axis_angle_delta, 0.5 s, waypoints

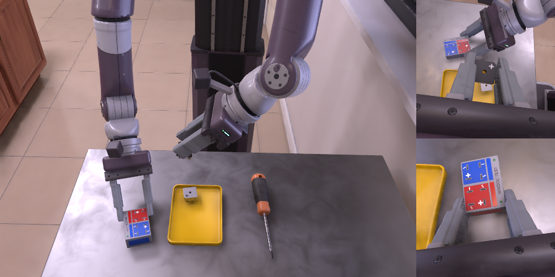R 558 -163 25, 68 23 -70, 32 -95 0, 49. L 521 -60 195, -2 -71 -70, -100 3 -1, 28. Camera 1011 16 660, -74 -5 -67, -8 100 1

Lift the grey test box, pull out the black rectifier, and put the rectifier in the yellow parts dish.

right position: -0.4 -0.1 0.6; rotation: -0.79 0.48 -0.38 0.2; gripper: 8.2
left position: 0.3 0.2 -0.6; rotation: 0.02 0.04 1.00 1.7; gripper: 0.0
